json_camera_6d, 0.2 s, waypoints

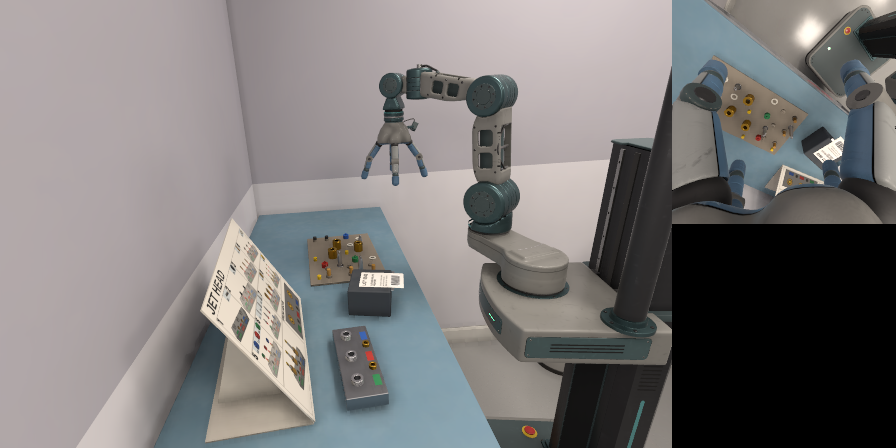R 184 -160 1171, 6 93 35, -10 36 -93, 160, tips 0 -93 158, 93 0 158, 0 93 158, -93 0 158. Base. Camera 568, -6 -93 -35
{"arm": {"position": [0.184, -0.160, 1.171], "rotation": [0.993, -0.022, -0.115, -0.100, 0.358, -0.928], "gripper": 0.160, "thumb": [0.000, -0.093, 0.158], "index": [0.093, 0.000, 0.158], "middle": [0.000, 0.093, 0.158], "ring": [-0.093, 0.000, 0.158]}, "base": [0.000, 0.000, 0.000]}

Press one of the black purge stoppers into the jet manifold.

{"arm": {"position": [0.184, -0.160, 1.171], "rotation": [0.993, -0.020, -0.115, -0.100, 0.358, -0.928], "gripper": 0.160, "thumb": [0.000, -0.093, 0.158], "index": [0.093, 0.000, 0.158], "middle": [0.000, 0.093, 0.158], "ring": [-0.093, 0.000, 0.158]}, "base": [0.014, 0.001, 0.087]}
